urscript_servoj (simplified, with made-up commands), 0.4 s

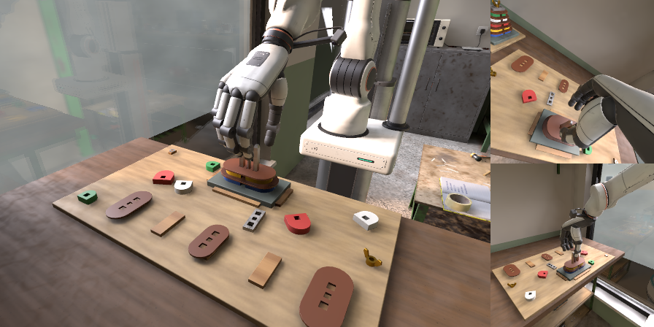R joints 11 -8 126 -4 28 -11, 561 -70 133, 1 0 -100, 99 -17 1, 59, tips 21 26 177, 30 106 178, 6 107 178, -18 108 173, -39 110 155. Torso joints 459. Base. Camera 1054 184 380, -77 -44 -47, -51 86 1
servoj([0.1921, -0.1348, 2.2046, -0.0727, 0.4837, -0.1850])
rq_move(144)
set_thumb([0.021, 0.026, 0.177])
set_index([0.030, 0.106, 0.178])
set_middle([0.006, 0.107, 0.178])
set_ring([-0.018, 0.108, 0.173])
set_little([-0.039, 0.110, 0.155])
set_torso([0.459])
set_base([0.000, 0.000, 0.0000])

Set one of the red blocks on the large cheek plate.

servoj([0.0132, -0.1189, 2.1216, -0.5793, 0.6451, 0.4868])
